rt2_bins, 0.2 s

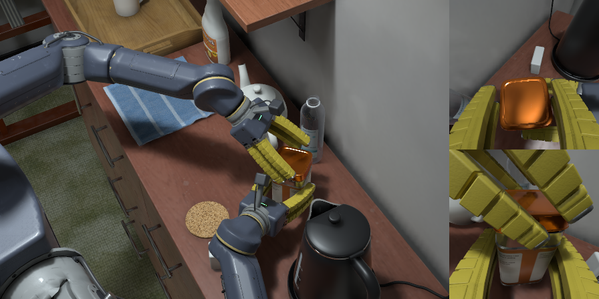R 628 -10 59, 92 30 -26, 31 -95 0, 73. L 636 -13 132, 33 -68 -66, -88 -47 4, 79. Camera -14 -690 1279, 37 53 -76, 77 -63 -7

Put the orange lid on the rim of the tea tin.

0 128 128 128 128 128 128 104 127 126 127 131 128 128 86
